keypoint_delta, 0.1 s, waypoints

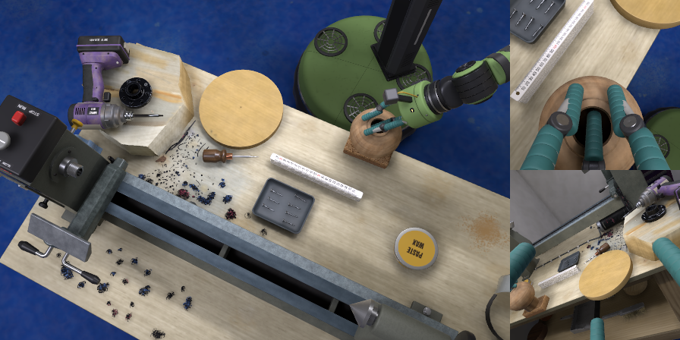R -99 868 863, -34 7 -94, -94 1 35, 102. L 190 982 413, -70 71 -4, -41 -35 84, 25. Camera 1991, -6 95 31, 100 6 0

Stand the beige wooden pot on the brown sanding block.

R500500500505499499496499502 L508477500507509501509508501
